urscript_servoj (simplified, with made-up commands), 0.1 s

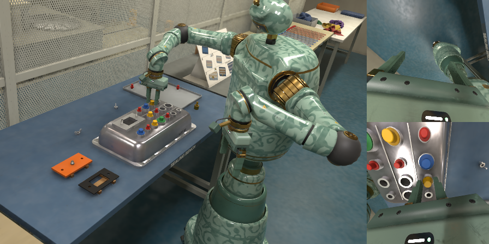R joints 92 46 -96 109 -126 99 -23, 444 -205 116, -1 0 -100, 83 -56 -1, 28. L joints 136 94 -121 136 137 -122 85, 294 383 211, 0 0 -100, 0 -100 0, 110. Torso joints 366. Base. Camera 729 1236 839, -26 -84 -48, -97 21 15
right: servoj([1.5980, 0.8085, -1.6812, 1.9032, -2.1919, 1.7252, -0.3969])
right: rq_move(189)
left: servoj([2.3711, 1.6481, -2.1118, 2.3769, 2.3860, -2.1297, 1.4848])
left: rq_move(0)
set_torso([0.366])
set_base([0.000, 0.000, 0.0000])

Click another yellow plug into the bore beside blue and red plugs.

right: servoj([1.6013, 0.8097, -1.6812, 1.9055, -2.1894, 1.7293, -0.3988])
left: servoj([2.3707, 1.6481, -2.1124, 2.3769, 2.3850, -2.1289, 1.4842])
set_base([0.000, 0.000, 0.0001])
